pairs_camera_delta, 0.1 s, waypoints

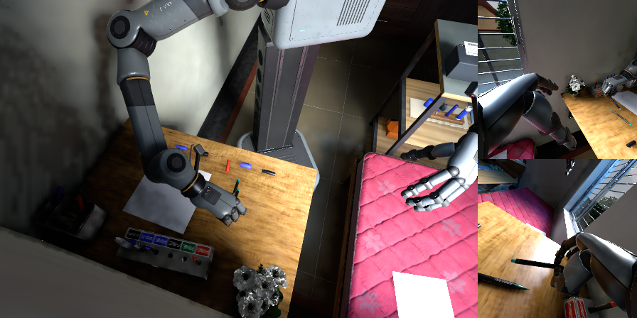R -23 149 686, 19 59 78, 85 30 -44, 0, tips 17 35 107, 25 55 109, 6 44 68, -13 41 60. L 364 35 541, -62 33 71, 34 -70 62, 96, tips 17 13 122, 29 -106 123, 6 -107 125, -18 -107 121. Base. Camera 754, -1 -51 -86

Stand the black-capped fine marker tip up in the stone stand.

R: position x=-19 y=-1 z=-11 rotation rx=-5.1 ry=+0.6 rz=+0.7 grip=+1 thumb thumb_x=+1 thumb_y=+3 thumb_z=-1 index index_x=+0 index_y=-3 index_z=-1 middle middle_x=+0 middle_y=+0 middle_z=+0 ring ring_x=+0 ring_y=+0 ring_z=+0 | L: position x=+0 y=+0 z=+0 rotation rx=+0.1 ry=-0.6 rz=+0.0 | base forward=+0 left=+0 turn_left=+0.0
